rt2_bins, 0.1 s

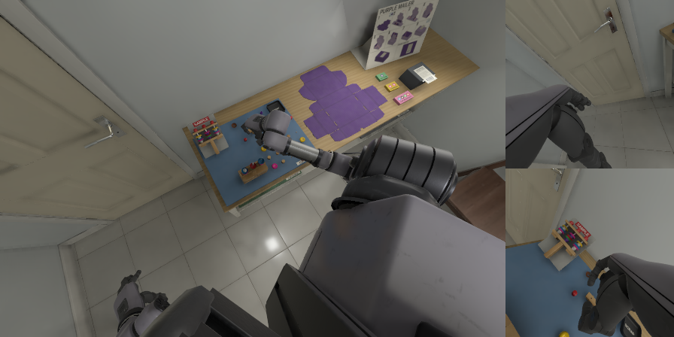R 394 -393 973, -1 0 -100, 98 -21 -1, 15, tips 15 25 108, 23 67 110, 5 44 74, -11 40 66, -27 38 59. L 390 290 1015, 0 0 -100, -100 0 0, 96, tips 15 12 123, 26 -105 124, 5 -106 125, -16 -106 122, -40 -102 103. Base. Camera 187 -45 1710, 16 -27 -95, -86 -51 0

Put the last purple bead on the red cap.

0 133 111 122 128 128 117 213 128 128 128 128 128 128 128 128 128 128 128 128 128 128 128 128 128 128 128 128 128 0 128 128 128 128 128 128 128 128 128 128 128 128 128 128 128 128 128 128
